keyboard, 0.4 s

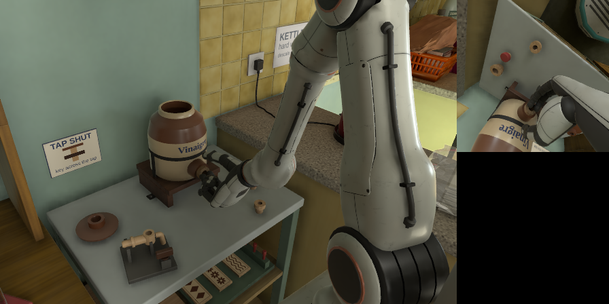R -38 559 836, -66 4 75, 2 100 -3, 44, tips 21 31 177, 33 97 177, 9 97 176, -14 57 94, -30 55 84. Base. Camera 699, 2 52 86, 100 -4 0

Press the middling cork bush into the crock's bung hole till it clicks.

> d7 f1 s38 k2 q3 l1 z12 index 0 -2 0 middle 0 1 0 B 2 0 0.1
